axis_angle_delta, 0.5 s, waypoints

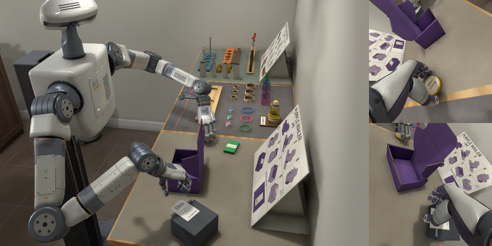R 428 -185 929, 0 0 -100, 73 68 0, 40, tips 15 19 125, 21 74 125, 4 74 126, -13 75 122, -27 77 109. L 463 291 845, 8 3 -100, -23 97 1, 67, tips 15 -6 124, 21 -88 126, 4 -88 125, -13 -89 122, -27 -91 108. Base. Camera 674 -1061 1765, -19 83 -53, 98 20 -3

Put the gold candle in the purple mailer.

right position: 0.0 0.0 0.0; gripper: 4.0; thumb: 0.0 0.0 0.0; index: 0.0 0.1 0.0; middle: 0.0 0.0 0.0; ring: 0.0 -0.1 0.0; little: 0.0 -0.1 0.0
left position: 0.0 0.0 -0.9; rotation: 0.67 -0.54 0.51 0.1; gripper: 3.9; thumb: 0.1 -1.6 -0.1; index: 0.0 0.9 0.0; middle: 0.0 0.6 -0.1; ring: 0.0 1.0 0.0; little: 0.0 1.0 0.1
base: 0.0 0.0 0.0
